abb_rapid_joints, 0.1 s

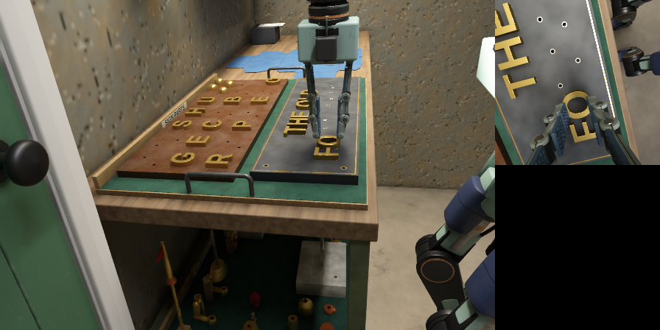R joints 17 25 34 131 -28 31 -50, 377 87 920, 0 0 -100, -100 1 0, 30. Torso joints 396. Base. Camera 327 777 1202, 26 -85 -46, -96 -24 -9
MoveAbsJ [16.6,25.3,34.5,130.7,-28.1,31.0,-49.7], vmax, fine, tool0;
g_MoveTo 29.6;
Set_torso [396.3];
Set_base [0.0,0.0,0.0];

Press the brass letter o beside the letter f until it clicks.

MoveAbsJ [15.3,26.6,33.1,130.8,-29.6,29.7,-48.5], vmax, fine, tool0;
Set_base [0.2,0.0,0.0];
